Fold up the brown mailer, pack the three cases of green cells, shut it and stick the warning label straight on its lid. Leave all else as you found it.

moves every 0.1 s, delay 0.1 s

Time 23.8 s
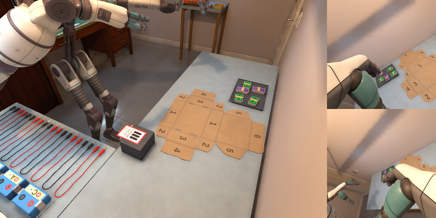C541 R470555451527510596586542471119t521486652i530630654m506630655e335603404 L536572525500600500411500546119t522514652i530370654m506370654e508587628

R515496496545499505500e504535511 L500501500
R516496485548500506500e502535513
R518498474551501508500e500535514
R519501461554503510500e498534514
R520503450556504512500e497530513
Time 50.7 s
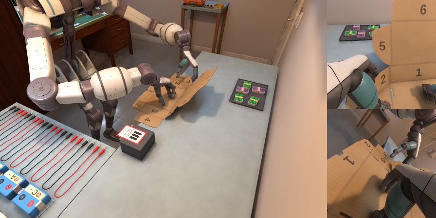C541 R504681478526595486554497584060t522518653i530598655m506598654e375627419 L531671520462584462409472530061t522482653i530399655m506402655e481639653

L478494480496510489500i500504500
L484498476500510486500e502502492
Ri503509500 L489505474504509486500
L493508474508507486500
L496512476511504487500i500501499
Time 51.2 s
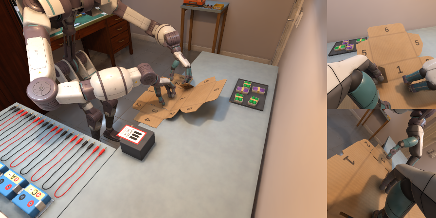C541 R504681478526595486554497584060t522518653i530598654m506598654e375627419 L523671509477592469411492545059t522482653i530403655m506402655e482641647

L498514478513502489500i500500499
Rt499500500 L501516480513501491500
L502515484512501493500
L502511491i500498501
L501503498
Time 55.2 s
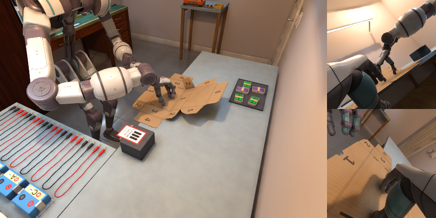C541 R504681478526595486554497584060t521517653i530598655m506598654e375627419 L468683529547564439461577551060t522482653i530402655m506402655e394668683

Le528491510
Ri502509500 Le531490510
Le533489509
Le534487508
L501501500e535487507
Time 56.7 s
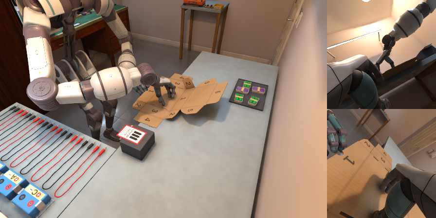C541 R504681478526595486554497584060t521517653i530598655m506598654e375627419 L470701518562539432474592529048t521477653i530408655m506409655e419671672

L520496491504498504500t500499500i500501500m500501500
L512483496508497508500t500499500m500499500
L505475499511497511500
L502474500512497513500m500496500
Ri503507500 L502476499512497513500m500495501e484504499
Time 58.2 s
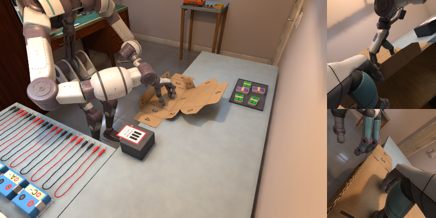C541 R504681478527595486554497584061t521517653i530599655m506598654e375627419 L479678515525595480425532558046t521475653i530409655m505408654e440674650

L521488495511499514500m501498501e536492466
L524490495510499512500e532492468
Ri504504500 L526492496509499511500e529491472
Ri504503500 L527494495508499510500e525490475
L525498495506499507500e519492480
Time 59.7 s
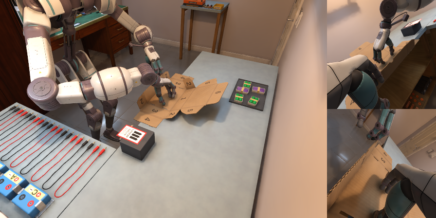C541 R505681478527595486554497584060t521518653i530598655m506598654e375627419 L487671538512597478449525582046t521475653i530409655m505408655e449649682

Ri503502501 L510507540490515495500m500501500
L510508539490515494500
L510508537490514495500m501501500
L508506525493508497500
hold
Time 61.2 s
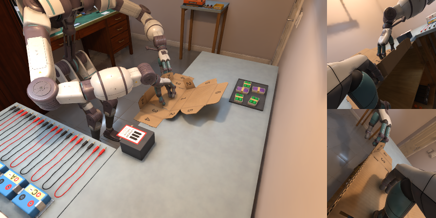C541 R505681478527595486554497584060t522518653i530598655m506598654e375627419 L505681545506592462463538585060t521482653i530402655m506402654e457627695

L513494477500486510500
L505494476500485510500
L498493475502484509500
L492494475503484507500
L487494475505484504500m501501500
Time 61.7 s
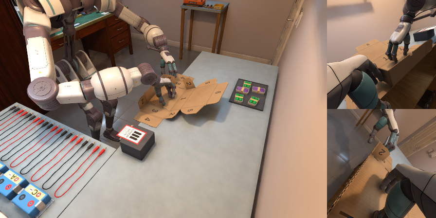C541 R505681478526595486554497584060t522517653i530598654m506598654e376627419 L506678534500593464437528572060t521482653i529403655m505401654e453648680

Ri503501501 L484496476508484501500e492540456
L482496476510484500500i501498500e497536451
L480497476512485501500
L479498478513488502500
L478501481513492504500
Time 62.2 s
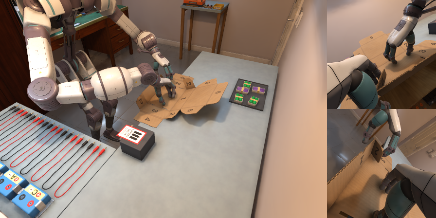C541 R505681478527595486554497584060t522517653i530598655m506598654e376628419 L497676523504598481419515557061t521482653i530401654m506402654e452665656

L479503486513495505500
L482505491511498506500
L489504495507500505500i500501500
L499501498503500502500
L515491495499500499500
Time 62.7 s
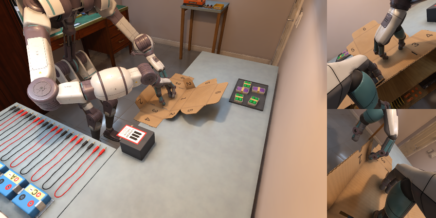C541 R505681478527595486554497584060t522517653i530598655m506598654e376628419 L490677519497600495416501554061t521483653i530401654m506402654e455668642

L527480491497501498500
L529466493499503498500i500501500
L522458500503506499500e532478490
Ri503501501 L516459508504509498500
L514468514502511497500
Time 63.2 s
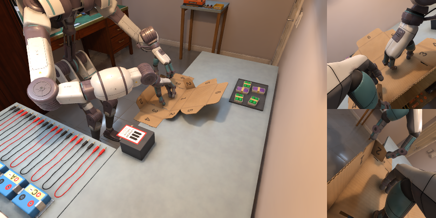C541 R505681478527595486554497584061t522517653i530599655m506598654e375627419 L501660518501600496421503561061t521483653i530402655m506402654e467660638

L512484521498513495500
L512494526494515494500
L512501529491516494500
L513502530490517494500
L513503529490517494500
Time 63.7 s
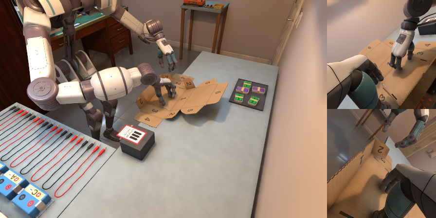C541 R505681478527595486554497584060t522517653i530598655m506598654e375627419 L507656530509599485440517578060t521483653i530402655m506402654e464652662

L513503529490516493500
L512505529490516494500
L510508529489515494500
L506516529487514495500
L501524529485512496500
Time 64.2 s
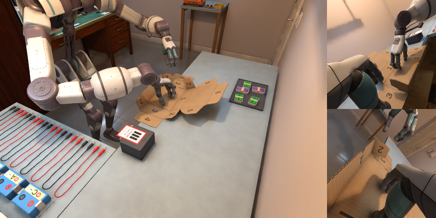C541 R505681478527595486554497584060t522517653i530598655m506598654e375627419 L512658544513593465467537587060t521483653i530402655m506402654e455636690

Ri503501500 L500525526486509498500
L500523522488506499500e484481525
L501522518489505499500e477505512
L500523518489506498500e462534500
L499524520488507498500
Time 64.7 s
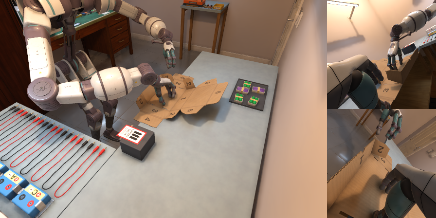C541 R505681478527595486554497584060t522517653i530598654m506598654e376627419 L512669554511582444480557580060t521483653i530402655m506402654e443633701

L498526522488508498500e450554484
L498528524486509497500e452553476
Ri502501501 L498531526485510497500e457551470
L498534528484510497500e465546466
Rt500501501 L498532526484510497500e478535468
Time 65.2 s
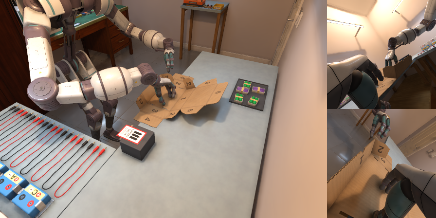C541 R504681478527595486554497584060t521518653i530598655m506598654e376628419 L510682567504565424495576565060t521483653i530402655m506402654e420659689

L499521516490507498500
hold
L500502499
hold
Rt500500499 L500501499500500501500
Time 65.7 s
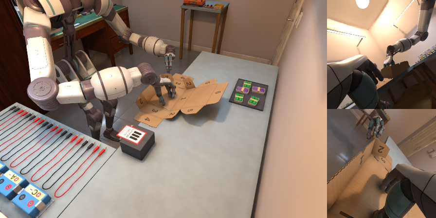C541 R504681478526595486554498584060t521518654i530598655m506598654e376627419 L509687571501557418500582557060t521483653i530402655m506402654e417664684

Ri503501500
L504511497497501500500t500496500i500503500m500503500
L509528493493503500500t500495500i500505500m500505500
L514542489490505501500t500495500
L516544487489505501500t500496500i500505500m500505500e522522454
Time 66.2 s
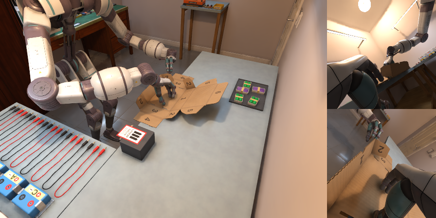C541 R505681478527595486554497584060t521518653i530598654m506598654e376628419 L512696569497550413502587550052t521479653i530406655m506406654e420671673

L518534483492504500500t500501500i500501500m499500500
Ri503500501 L519521478496503500500t500495500i500504500m500501500
L520506475499503500500t500499500i500501500m500501500
L518497476501503500500m500501500
L514486483503503500500t500493499i500505500m500503500
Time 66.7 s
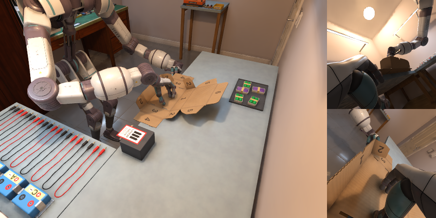C541 R505681478527595486554497584060t521518653i530598654m506598654e376628419 L521704558491542410504591542046t522476653i530409655m506409654e432675656

L506474491505503500500t500499500i499500500m500501500e512489511
L502466497508503499500i500499500e510484523
L501464499511504498500e512481528
L501467498514505498500e518477529
Ri503501501 L501468497516505497500m499499501e523472529
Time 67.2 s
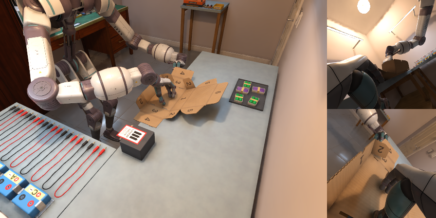C541 R505681478527595486554497584060t521518653i530598654m506598654e376628419 L522689556486556418509583555044t521474653i530409655m506410654e440667665

L500469494517505497500e526469527
L499470492518505497500m499498500
L498471490519504496500m500499500
L498471488519504495500
L497472487518504496500
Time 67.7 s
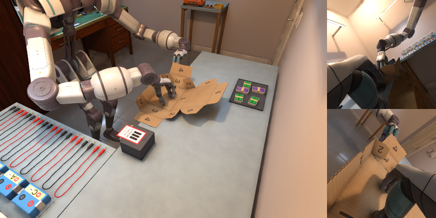C541 R505681478527595486554497584060t521518653i530598655m506598654e376628419 L521675552486580442520560578045t521475653i530409655m505409655e455650676

L497473485518504496500
L497476484518504495500
L497478482518504494500
L496480480518504495500m501499500
L497481478518504495500
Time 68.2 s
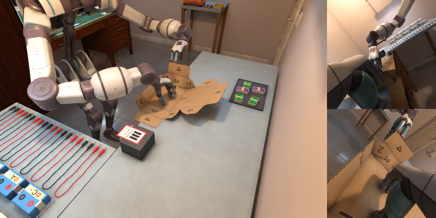C541 R505681478527595486554497584060t521518653i530598655m506598654e376628419 L519663545491595471530530591045t521475653i530409655m506409655e471637672

L497484477518503494500m501499499
L496487475518502494500
L496490474515501495500e526487467
L498493472510501497500m499500500
L499497472505500498500
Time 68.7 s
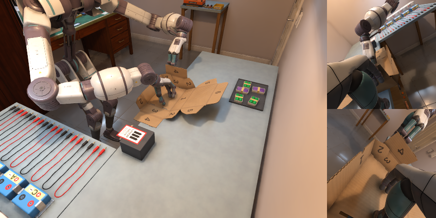C541 R505681478527595486554497584060t521518653i530598655m506598654e376627419 L517656534499600498534502594045t521475653i530409655m506409654e485630656

Ri502501500 L498501471
L496503473
L494506476
L495500485m500499501
L502486500m500498501
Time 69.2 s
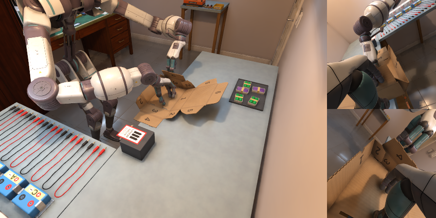C541 R505681478527595486554497584060t521518653i530598654m506598654e376627419 L515657522500600500534500594044t521475653i530409655m506410654e488633645

L508474511
L511471516
Rt500499501 L509472510
L506473499
L503479492
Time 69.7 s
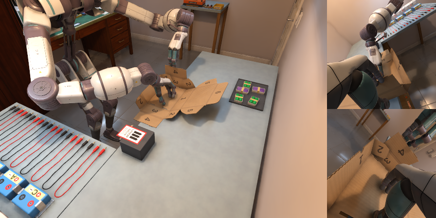C541 R505681478526595486554497584060t521518653i530598654m506598654e376627419 L518643527500600499534501594045t521475653i530409655m506409655e491626647

L501490493
Ri503501501
Ri503501501 L501502500
hold
hold
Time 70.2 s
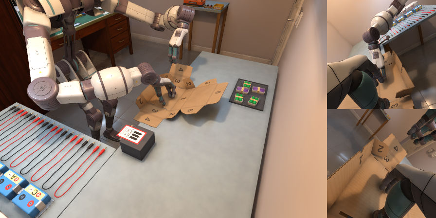C541 R505681478526595486554498584060t521518654i530598655m506598654e376627419 L518640525500600500534500594045t521475653i530409655m506409655e492626645

R497499500t500501500i501499501m500499501 L498503497500494502500t500498500i500501500m500502500
R496486501499500503500t500505499i500495500m500495500 L494505495500488504500t500495500i500505500m500505500
R497476502501503503500t500509499i500490499m500492500 L492506495499485505500t500495500m500505500
R497473502503506504500t500511500i499489500m500490500 L491504496498485504500t500495500i500505500m500505500
R496481502506510505500t500510500i500495500m500490500 L490505496498485504500i500501500m500501500
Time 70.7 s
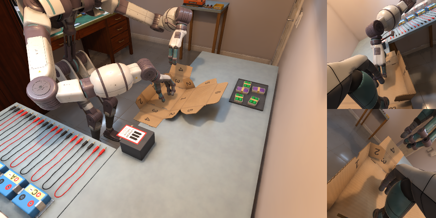C541 R503674478522597487558498582045t521525653i530590654m506591654e376624418 L515642523494600498515503599035t522470653i530414655m506414655e490628647

R496485502509513507500t500502500i500496500m500495500 L490506495499485505500t500493498i500504499m500503499
R497488502511514507500t500503500i500496500m500496500 L491507494499485505500t500500499i500501500m500501500
R497488501511514508500t500503499i500495499m500499499 L491507494499485505500t500496499i500503499m500502499e494506508
R496489501511514508500t501512498i500490498m500496499e497497497 L490507495498485504500t500503501i500499500m500500501
R496488501510515507500t500501500i500499500m500499500 L490506497498485504500t500501501i500500501m500501500
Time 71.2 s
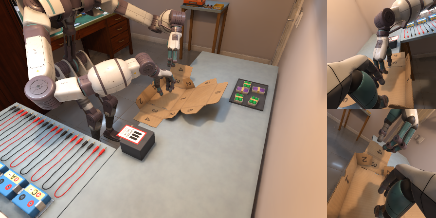C541 R501666480508600501576494565029t522533652i530582654m506584654e375624417 L510644520487599494488505599029t522466652i530417654m506416654e487631651

R496488502510515507500t500502500i500498500m500499500 L489507498497485504500t500497500i500502500m500502500
R496489502510514507500t499495501i500505501m500501501 L490507498497485503500t500501501i500500501m500499500
R495490501510514506500 L489509498497485503500t500502500i500499500m500499500
R493491501510515505500 L489508499497485503500
R489494502509516503500 L488508500497485503500
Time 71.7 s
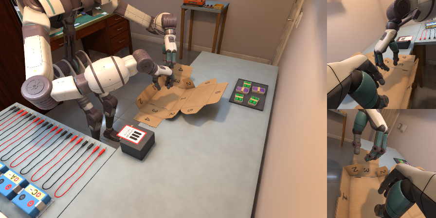C541 R498660481499598518591493541031t521532653i530584654m506584655e372623416 L505648519484598485462508592032t521468653i530416655m506416654e481637656

R486496503507517501500 L488508501496485502500
R482499504505518500500 L488508501496485502500
R480500505504518499500 L488509501496485502500
R479501504504518498500 L488508501497485502500
R479501505504518498500 L487509501497485502500
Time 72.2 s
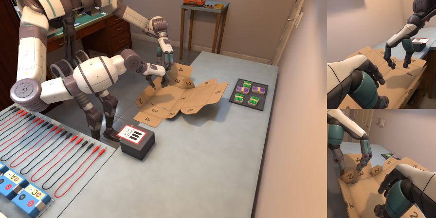C541 R489659484507596526599490510032t521532653i530584654m506584655e359627414 L499652519486596474438512578033t521469653i530416655m506416654e473644660

R479501505504519498500 L488509500497485502500
R479501505504519498500e476510502 L488510500497485502500
R479501505504519498500 L488509501496485501500
R480501505504518498500 L488509501496485501500
R479501506503518498500 L489510501497486502500
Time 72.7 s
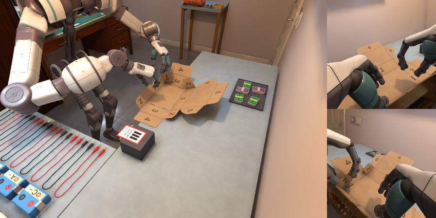C541 R479659486520594529596487476032t521532653i530584654m506584655e347633416 L493656519491593464419514557033t521469653i530416655m506416654e463654660

R480502505503518498500 L490513500497488502500
R483509505503515498500 L493520500499492501500e482513500
R489518503502511499500 L496526500500496500500e485509504
R495526501501506500500 L501526499500498500500e488506504
R501530500 L503524498e491506503
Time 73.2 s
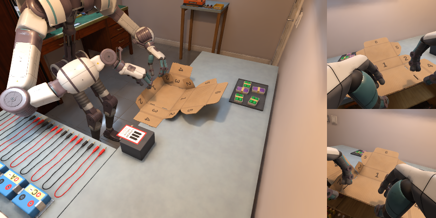C541 R472665488529592527588486454032t521532653i530584654m506584655e339641421 L490666519494592461412514546033t521469653i530416655m506416654e454661660

R504526498 L504519497
R505522498 L504516498
R503512498 L503509499
L501504500
hold
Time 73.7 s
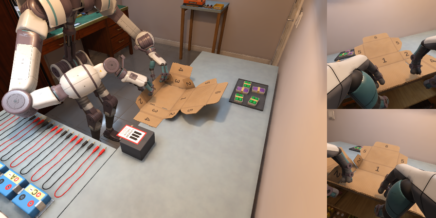C541 R474673487529592527588486454032t521532653i530584654m506584655e337644424 L492672518494592461412514546033t521469653i530416655m506416654e452662660

R500500500
hold
hold
hold
L499499500
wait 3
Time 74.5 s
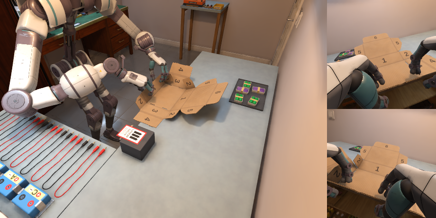C541 R474673487529592527588486454032t521532653i530584654m506584655e337644424 L491672518494592461412514546033t521469653i530416655m506416654e452662660

Rt500504500i500497500m500496500 L500500501t500497500i500504500m500503500
Rt500505500i500495500m500495500 Lt500495500i500505500m500505500
Rt500505500m500494500 Li500505500m500505500
Rt500504500i500495500m500494500 Lt500496500i500505500m500505500
Rt500504500i500495500m500494500 Lt500497500i500505500m500505500
Ri500495500m500494500 Lt500497500i500505500m500505500
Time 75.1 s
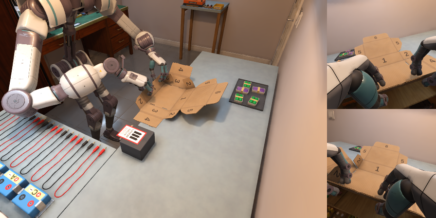C541 R474673487529592527588486454018t521538653i530578655m506576655e337644424 L491672518494592461412514546020t522463653i530423655m506423655e452662661

Rt500504500i500495500m500494500 Lt500497500i500506500m500505500
Rt500504500i500495500m500494500 Lt500496500i500506500m500505500
Rt500504500i500495500m500494500 Lt500496500i500506500m500505500
Rt500504500i500495500m500494499 Lt500496500i500506500m500505500
Rt500499500i500495500m500499499 Lt500496500i500506500m500505500
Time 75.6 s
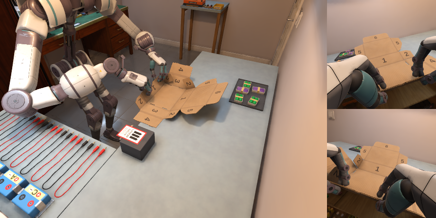C541 R474673487529592527588486454006t521542653i530570655m506568655e337644424 L491672518494592461412514546007t522458653i530431655m506430655e452662661

Ri500495500 Lt499496500m500500499
Rt500504499i500499499m500498499 Lt499500500i500502499m500501499
Rt501509498i500497498m500496499 Lt500496498i500503498m500503498
Rt501513496i500496497m500494498 Lt501491497i500506497m500505498
Ri499495498 Lt501489496i500507497
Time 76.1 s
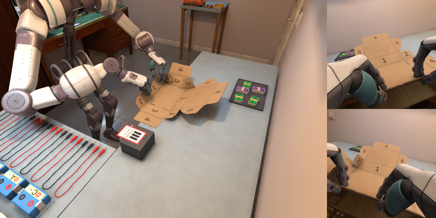C541 R474673487529592527588486454001t522545653i530565653m506568655e337644424 L491672518494592461412514546002t522456653i530435654m506431654e452662661

Rm500493497 Lt501490497
R500501501
Rt501509498i500497499 L500501501
R499501501
Li499506498
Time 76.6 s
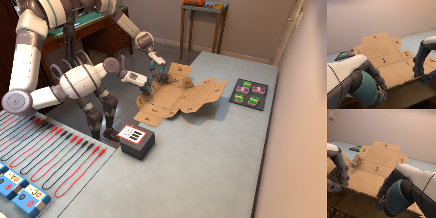C541 R474673487529592527588486454000t521545653i529564653m506567655e337644424 L491672518494592461412514546001t522455652i530436654m506432654e452662661

L499500501
R501500500 L501500500
R503499499 L503499499500501500500
R505499498 L506498498
R506499497500501500500 L507499497
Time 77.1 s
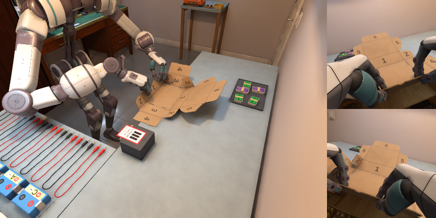C541 R475673487529592527588486454000t521545653i529564653m506567655e338644424 L492672518494592461413514546000t522455652i530435654m506433654e453662661

R505499498 L505499498
Rt500510497i500496499 L503499499
hold
hold
hold
B500502500
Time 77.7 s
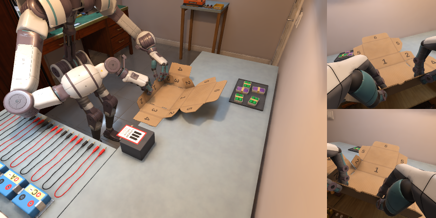C541 R476673487529592527587486454000t521546653i530565654m506566655e339644424 L494671517494592461413514546000t522454652i530435654m506433653e454662660

B500506500
B500512500
B500519500
B500526500
B500531500
